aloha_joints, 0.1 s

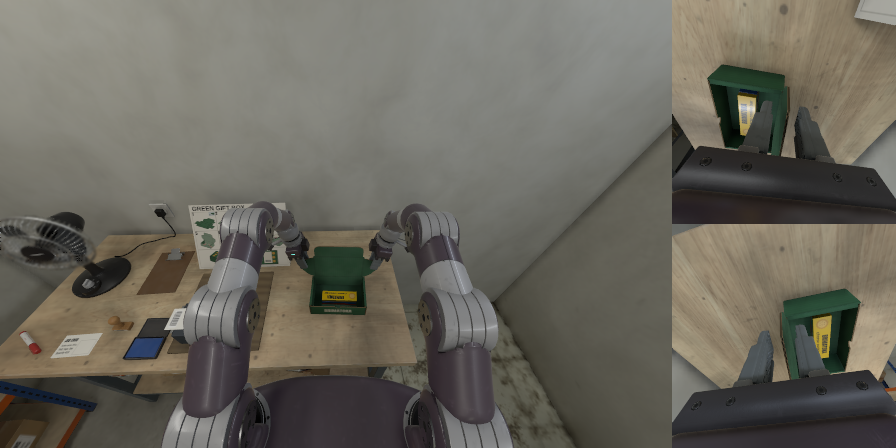R joints 0 51 17 67 16 46 -100, 562 -141 165, -1 21 -98, -100 2 1, 30. L joints -1 53 11 72 18 45 -103, 563 132 166, 0 -22 -98, 100 -3 1, 30. Torso joints 899. Base. Camera 29 1 880, 72 1 -69, 1 -100 0
[-0.018, 0.931, 0.184, 1.257, 0.309, 0.784, -1.800, 0.32, -0.003, 0.886, 0.291, 1.178, 0.287, 0.811, -1.746, 0.32, 0.899, 0.000, 0.000, 0.000]

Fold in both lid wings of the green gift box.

[-0.018, 0.934, 0.183, 1.253, 0.308, 0.787, -1.799, 0.29, -0.003, 0.878, 0.295, 1.185, 0.290, 0.800, -1.750, 0.28, 0.900, 0.000, 0.000, 0.000]
